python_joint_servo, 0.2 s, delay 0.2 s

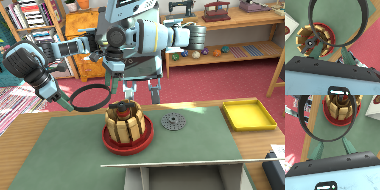R joints 135 26 -88 54 -63 106 -87, 606 -192 234, -18 29 -94, 85 53 0, 61. L joints 136 13 -83 88 -80 83 20, 513 -45 232, 18 -28 -94, -84 -54 0, 60. Torso joints 377. Base. Camera 1116 170 644, -79 -11 -60, -6 99 -12
right.servo_j([2.355, 0.447, -1.533, 0.935, -1.104, 1.844, -1.527])
right.gripper.move(0.061)
left.servo_j([2.379, 0.233, -1.441, 1.544, -1.398, 1.454, 0.354])
left.gripper.move(0.060)
torso.move(0.377)
base.move(0.000, 0.000, 0.000)

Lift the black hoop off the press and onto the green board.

right.servo_j([2.311, 0.500, -1.590, 0.845, -1.135, 1.931, -1.944])
right.gripper.move(0.060)
left.servo_j([2.397, -0.036, -1.521, 1.444, -1.515, 1.379, 0.759])
